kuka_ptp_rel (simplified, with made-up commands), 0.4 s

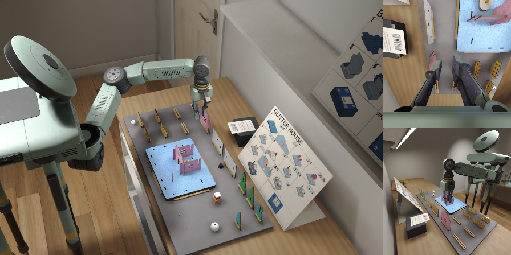R joints -60 106 79 85 74 102 62, 750 145 178, -1 -1 -100, -100 1 1, 24. Torso joints 617. Base. Camera 173 -1180 1405, 28 69 -67, 93 -36 2

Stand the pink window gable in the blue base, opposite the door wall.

PTP_REL {A1 5.44, A2 -1.08, A3 3.29, A4 -15.64, A5 3.72, A6 0.20, A7 11.11}
